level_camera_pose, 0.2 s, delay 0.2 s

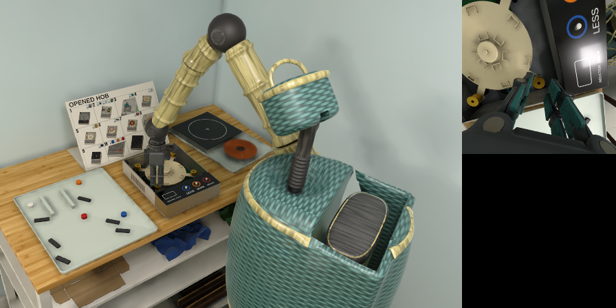R -179 1133 1432, 1 100 0, 10 0 -99, 31. Base. Camera 1233, 6 57 82, 100 -10 0
R455783608501600500510500401031 B500500500

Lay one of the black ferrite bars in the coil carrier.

R448781600501600500561500421031
